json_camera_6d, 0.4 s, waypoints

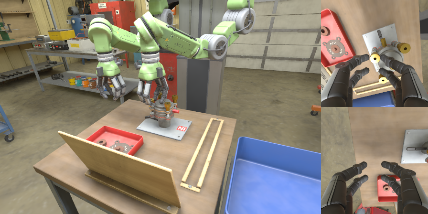R -204 -50 765, 5 88 47, 89 17 -42, 32, tips 18 -24 146, 18 24 147, -18 24 146, -18 -24 147. L -24 -23 674, 5 88 47, 73 -36 59, 24, tips 19 20 147, 18 -20 147, -18 -20 146, -18 20 147. Base. Camera 1251, -5 -88 -47
{"right": {"position": [-0.204, -0.050, 0.765], "rotation": [0.450, -0.442, 0.776, 0.891, 0.171, -0.419], "gripper": 0.032, "thumb": [0.018, -0.024, 0.146], "index": [0.018, 0.024, 0.147], "middle": [-0.018, 0.024, 0.146], "ring": [-0.018, -0.024, 0.147]}, "left": {"position": [-0.024, -0.023, 0.674], "rotation": [-0.684, -0.311, 0.660, 0.728, -0.356, 0.586], "gripper": 0.024, "thumb": [0.019, 0.020, 0.147], "index": [0.018, -0.020, 0.147], "middle": [-0.018, -0.020, 0.146], "ring": [-0.018, 0.020, 0.147]}, "base": [0.000, 0.000, 0.000]}

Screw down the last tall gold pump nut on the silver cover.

{"right": {"position": [-0.204, -0.050, 0.765], "rotation": [0.450, -0.442, 0.776, 0.892, 0.172, -0.419], "gripper": 0.032, "thumb": [0.019, -0.025, 0.147], "index": [0.018, 0.024, 0.147], "middle": [-0.018, 0.024, 0.146], "ring": [-0.018, -0.024, 0.147]}, "left": {"position": [-0.024, -0.023, 0.674], "rotation": [-0.667, -0.319, 0.673, 0.743, -0.350, 0.570], "gripper": 0.014, "thumb": [0.019, 0.015, 0.147], "index": [0.018, -0.015, 0.147], "middle": [-0.018, -0.016, 0.146], "ring": [-0.018, 0.015, 0.147]}, "base": [0.000, 0.000, 0.000]}
